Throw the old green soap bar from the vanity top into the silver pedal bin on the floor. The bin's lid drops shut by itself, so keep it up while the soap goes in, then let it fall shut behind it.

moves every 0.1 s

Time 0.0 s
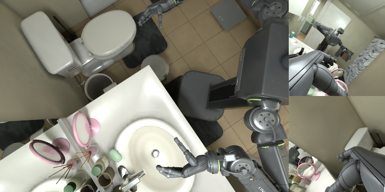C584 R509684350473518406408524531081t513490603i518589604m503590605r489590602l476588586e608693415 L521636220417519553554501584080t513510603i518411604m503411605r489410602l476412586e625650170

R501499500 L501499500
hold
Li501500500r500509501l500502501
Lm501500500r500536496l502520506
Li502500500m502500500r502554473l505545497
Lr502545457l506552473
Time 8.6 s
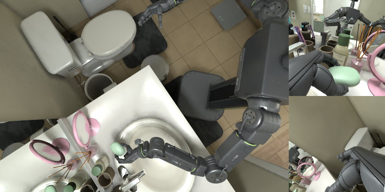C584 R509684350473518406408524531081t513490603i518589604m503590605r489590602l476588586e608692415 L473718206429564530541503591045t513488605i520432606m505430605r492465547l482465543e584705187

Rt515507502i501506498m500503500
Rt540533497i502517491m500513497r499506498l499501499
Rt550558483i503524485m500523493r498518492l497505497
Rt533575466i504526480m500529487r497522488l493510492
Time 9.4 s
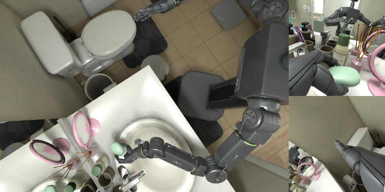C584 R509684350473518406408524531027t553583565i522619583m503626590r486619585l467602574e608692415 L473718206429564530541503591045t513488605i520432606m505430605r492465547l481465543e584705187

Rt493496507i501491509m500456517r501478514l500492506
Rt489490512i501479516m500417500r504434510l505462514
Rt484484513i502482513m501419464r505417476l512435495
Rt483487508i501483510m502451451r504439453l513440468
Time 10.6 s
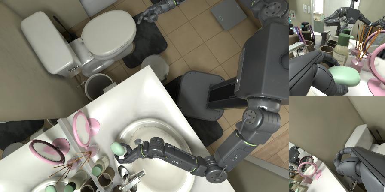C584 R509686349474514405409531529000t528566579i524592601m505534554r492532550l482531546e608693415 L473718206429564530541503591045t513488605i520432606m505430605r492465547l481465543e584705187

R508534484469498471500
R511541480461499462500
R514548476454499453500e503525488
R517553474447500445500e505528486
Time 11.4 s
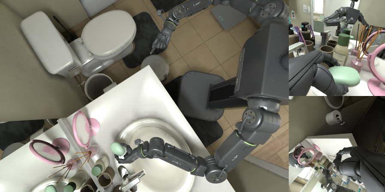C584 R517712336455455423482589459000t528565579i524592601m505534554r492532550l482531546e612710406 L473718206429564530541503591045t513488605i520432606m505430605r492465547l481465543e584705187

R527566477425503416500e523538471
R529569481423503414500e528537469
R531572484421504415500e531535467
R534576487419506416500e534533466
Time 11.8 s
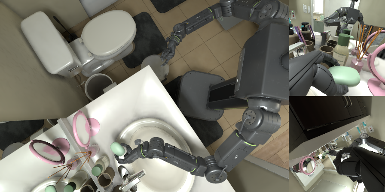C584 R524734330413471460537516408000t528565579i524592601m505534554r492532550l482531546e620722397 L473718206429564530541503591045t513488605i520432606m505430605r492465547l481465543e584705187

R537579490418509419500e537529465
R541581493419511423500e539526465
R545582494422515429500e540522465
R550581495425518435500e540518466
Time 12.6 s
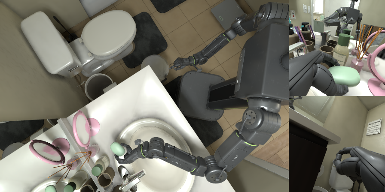C584 R555789324430555454432430520000t528565579i524592601m505534554r492532550l482531546e644735376 L473718206429564530541503591045t513488605i520432606m505430605r492465547l481465543e584705187

R552550496461522467500e526502479
R545540497470519474500e521501483
R535529497478515481500e516501487
R523519498486510487500e510500492
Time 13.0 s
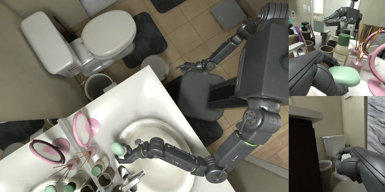C584 R570804323437557447424469556000t528565579i524592601m505534554r492532550l482531546e651735370 L473718205429564530541503591045t513488605i520432606m505430605r492465547l481465543e584705188

R513510499
hold
hold
Lt500482497i498511498m500507498r499499499
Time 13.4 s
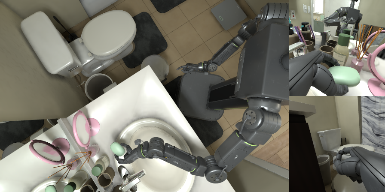C584 R573806323439557446425478562000t528565579i524592601m505534554r492532550l482531546e653735369 L473718205429564530541503591045t513488605i520432606m505430605r492465547l481465543e584705188

hold
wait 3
R501499501
hold
hold
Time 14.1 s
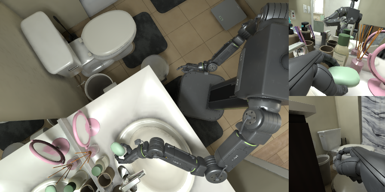C584 R573806323439557446425477562000t528565579i524592601m505534554r492532550l482531546e653735370 L473718206429564530541503591044t512488604i519432605m505430605r491464547l481465543e584705188

hold
R502500502 L506500508500502500500
R504501504 L510500518501506500500
R505501506 L519502535501511501500
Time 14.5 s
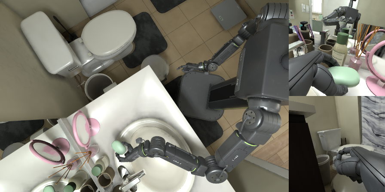C584 R573806323439557446425477562000t528565579i524592601m505534554r492532550l482531546e653735370 L474718207430564531543503590044t512488604i519432605m505430605r491464547l481465543e584706187

R505501506 L525502549502516501500e514501494
R504501504 L530504559503519501500e514502495
L532504564503521501500e513502495
L534505566503522501500e511504498
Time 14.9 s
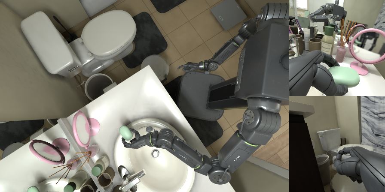C584 R574807324439557446425477562000t528565579i524592601m505534554r492532550l482531546e653735371 L484720227437562547561502579044t512488604i519432605m505430605r491464547l481465543e588707186

L534505566503522501500e510506500
L535505566504521501500e508508503
L535505566504521501500e505510506
L536506566503520501500e504512508
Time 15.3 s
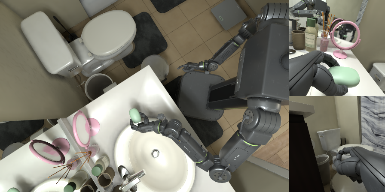C584 R574807324439557446425477562000t528565579i524592601m505534554r492532550l482531546e653735371 L495722248449560562577500564044t512488604i519432605m505430605r491464547l481465543e591709187

L537507565503520501500e503514511
L538508564503518501500e503517514
L539509563503517501500e503519517
L540510562503516501500e503522520
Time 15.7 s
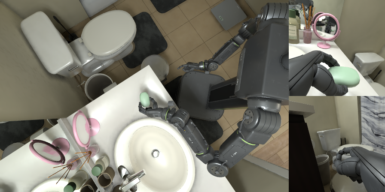C584 R574807324439557446425477562000t528565579i524592601m505534554r492532550l482531546e653735371 L507724269461558572588499548044t512488604i519432605m505430605r491464547l481465543e592714191

L541511562503515501500e505524523
L542513561502514501500t503482497i500511499e507525526
L543514560502513501500e509526529
L545515558502511501500e512527531
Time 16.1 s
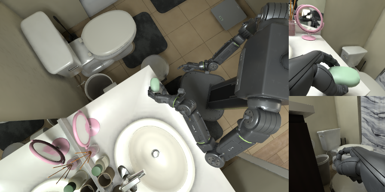C584 R574807325439557446425477562000t528565579i524592601m505534554r492532550l482531546e653734371 L520729288472556578594500534044t513488605i520432605m505430605r491464547l481465543e594723199

L546516557502510501500
L547516556502509500500
L547516556501509500500
L546516554501508500500e520521536
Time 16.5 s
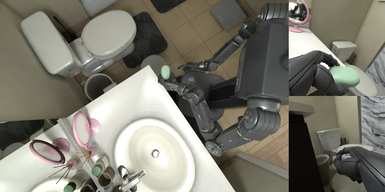C584 R575807325439557446425477562000t528565579i524592601m505534554r492532550l482531546e653735371 L534734306479554581597500525044t513488605i520432605m505430605r491464547l481465543e600731211

L543516551501508501500
L535513541501507501500
L526509530
L516505518501503500500
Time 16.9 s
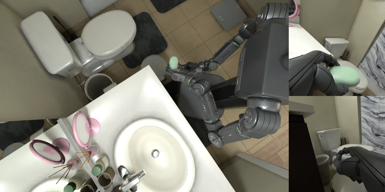C584 R575807325439557446425477562000t528565579i524592601m505534554r492532550l482531546e653735371 L545739319484554583598500518044t513488605i520432605m505430605r491464547l481465543e605736221

hold
hold
Lt500482497
hold
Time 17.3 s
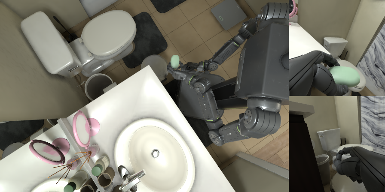C584 R575807325439557446425477562000t528565579i524592601m505534554r492532550l482531546e653735371 L546739321485553583598500517044t513488604i520432605m505430605r491464547l481465543e606737222

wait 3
R500500499 L500500499
hold
hold
L500500499
hold
Lt503482497
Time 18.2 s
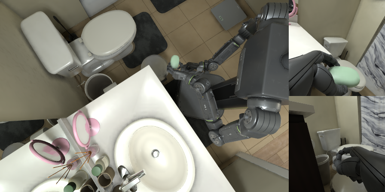C584 R574807324439557446425477562000t528565579i524592601m505534554r492532550l482531546e653735371 L546739321485553583598500517044t512488604i520432605m505430605r491464547l481465543e606737222

hold
hold
R500502500 L501502500
R500506500e500506500 L501505500e498506499
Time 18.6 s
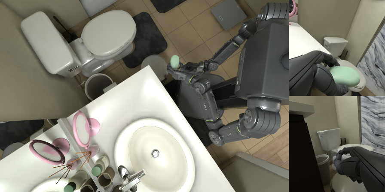C584 R574807324439557446425477562000t528565579i524592601m505534554r492532550l482531546e653735370 L546739320485553583598500517044t513488605i520432605m505430605r491464547l481465543e606737222

R500511500e500512500 L501511500e498511499
R501517500e501518501 L500516499e498518499
R501522500e501523501 L500522499e499523500
R501527500e499527500 L500527499e500527500
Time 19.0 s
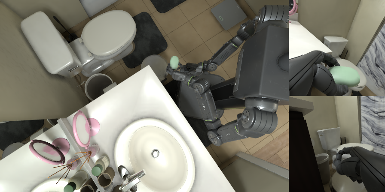C584 R574812324439557446425477562000t528565579i524592601m505534554r492532550l482531546e653739370 L546744320485553583598500517044t513488605i520432605m505430605r491464547l481465543e606741222

R500532500e497530498 L501532500e502528500
R500534500e496530497 L501534500e502528500
R500532499e497529498 L501532500e502528500
R500529499e499529499 L501529500e501528500
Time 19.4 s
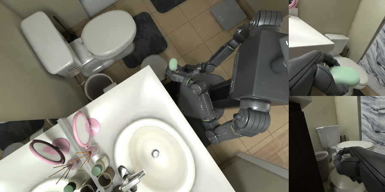C584 R574822325438557446425477562000t528565579i524592601m505534554r492532550l482531546e652749370 L546754320485553583598500517044t513488605i520432605m505430605r491464547l481465543e607750222

R501528499e500528500 L501528500e500528500
R501528500e500528500 L501528500e500528500
R501527500e501528500 L500527500e500528500
R500526500e501528501 L500526499e499528500
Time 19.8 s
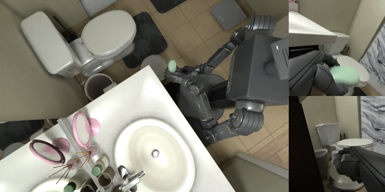C584 R575831324438557446425477562000t528565579i524592601m505534554r492532550l482531546e652758370 L546764321485553584598500517044t513488605i520432605m505430605r491464547l481465543e607759222

R500527500e501528500 L500527499e500528500
R500527500e500528500 L501526499e499528500
R500529500e499528499 L501528500e500528500
R500528500e500528500 L501527500e500528500
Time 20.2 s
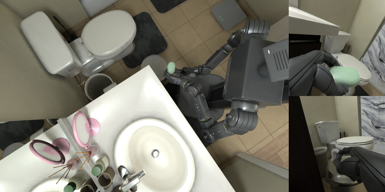C584 R574840324439557446425477562000t528565579i524592601m505534554r492532550l482531546e652767370 L546772320485553583598500517044t513488605i520432605m505430605r491464547l481465543e607768221

R500527500e500528500 L500527500e500528500
R501528500e500528500 L500527500e500528500
R501527500e501528500 L500527500e500528500
R501528500e500528500 L501528500t500482497i498511499e500528500
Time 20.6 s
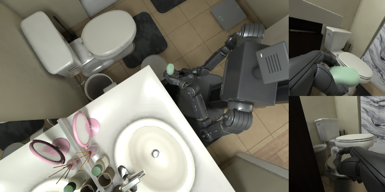C584 R574848325439557446425477562000t528565579i524592601m505534554r492532550l482531546e652776370 L546780320485553583598500517044t513488605i520432605m505430605r491464547l481465543e607777222

R500526499e501528501 L501526500e500528500
R500528500e499528500 L501528499e500528500
R500528500e500528500 L500528499e500528500
R500528500e500528500 L500528500e500528500
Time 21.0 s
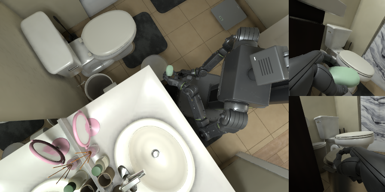C584 R574858324439557446425477562000t528565579i524592601m505534554r492532550l482531546e652785370 L546790320485553583598500517044t512488604i519432605m505430605r491464547l481465543e607786221

R500528500e500528500 L500527500e500528500
R500527500e501528500 L501527500e500528500
R500527500e501528500 L501527500e500528500
R501527499e501528501 L501527500e500528500
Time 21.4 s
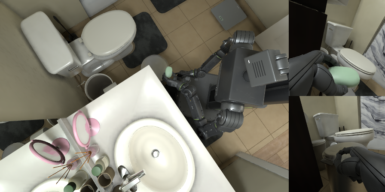C584 R574867324439557446425477562000t528565579i524592601m505534554r492532550l482531546e652794370 L546799320485553583598500517044t512488604i519432605m505430605r491464547l481465543e607795222

R501527500e501528501 L500526500e499528500
R500524500e502527502 L500524500e498528500
R500520500e504524503 L500520500e497526500
R500515500e503518503 L500514499e498520500
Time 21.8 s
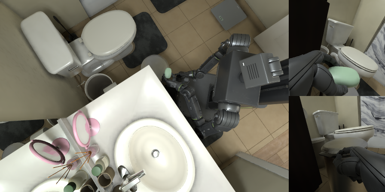C584 R574875324439557446425477562000t528565579i524592601m505534554r492532550l482531546e653802370 L546807321485553583598500517044t512488604i519432605m505430605r491464547l481465543e606804222

Re502511502 L501508499e499512500
hold
hold
L500501500
hold
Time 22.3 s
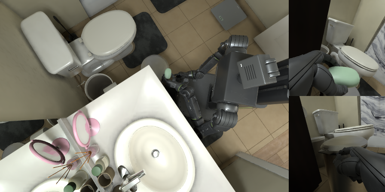C584 R574877324439557446425477562000t528565579i524592601m505534554r492532550l482531546e653805371 L546809320485553583598500517044t512488604i519432605m505430605r491464547l481465543e606807222

hold
hold
R496503498 L501504498
R490507496 L502508496499500500500
R481513493 L504516492498500500500
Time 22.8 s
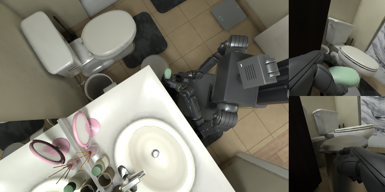C584 R573878324438557446425477562000t528565579i524592601m505534554r492532550l482531546e652805370 L546810320485553583598500517044t512488604i519432605m505430605r491464547l481465543e606807221

R474518490 L505522488497501499500
R472521488 L506527486497501499500t502482497i500511499m500506500
R472520486500499499500 L505529485497501499500
R476513487 L506531485497500500500
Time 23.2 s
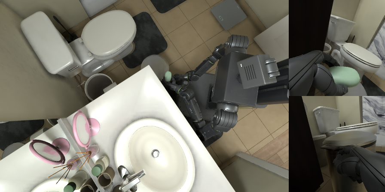C584 R565884320438557446425477562000t528565579i524592601m505534554r492532550l482531546e643809363 L548818316487556582599500517045t512488604i520432605m505430605r491464547l481465543e610806217

R482505490 L506531485497500500500e510495487
R489492493500501500500 L506531484496500500500
R493479497 L506530485496501499500
R496466500499502502500 L506531485496501499500
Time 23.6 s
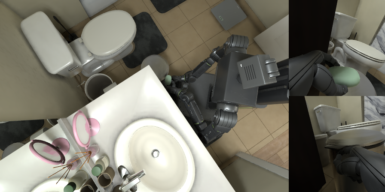C584 R560883318439557446425478562000t528565579i523592602m505534554r492532550l482531546e641810361 L550828311487559580599500516045t512488604i520432605m505430605r491464547l481465543e613804213

R495456503498502502500 L505530487
R493446507498503503500i501501500e530491517 L504531489497500500500
R490438511497504504500i502501500e530490517 L502530491497500500500
R486434516497504504500e527489515 L499530495497500499500
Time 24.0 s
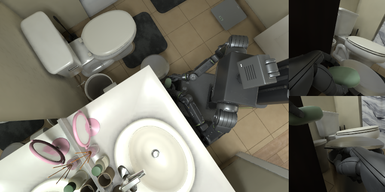C584 R558868319436555447427478565000t528565579i523592602m505534554r492532550l482531546e650807366 L551838307488562578599500516045t512488604i520432605m505430605r491464547l481465543e616803212

R483433521497504505500e524490513 L496530500497500499500
R479435526497504505500e518491513 L491530509497500499500
R476437531497505505500i501501500e510492515 L485530518t503482497m500507499
R473441536497505505500 L477529531
